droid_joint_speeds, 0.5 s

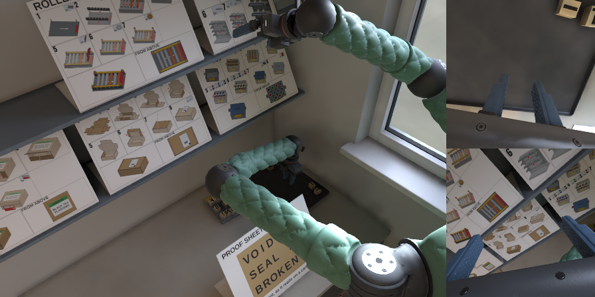R joints 115 -14 -52 80 56 -93 86, 590 439 945, 69 52 -51, 29 -84 -46, 110. L joints 85 39 -108 88 86 -69 -15, 848 225 89, 0 0 -100, -91 -41 0, 33. Torso joints 870. Base. Camera -372 644 1442, 74 -8 -67, -15 -99 -5

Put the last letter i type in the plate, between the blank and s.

[0.01, -0.01, 0.00, -0.01, 0.00, 0.00, 0.00, 0.00, -0.07, -0.30, 0.01, -0.12, -0.03, 0.01, 0.21, 0.70, -0.001, 0.000, 0.000, 0.000]
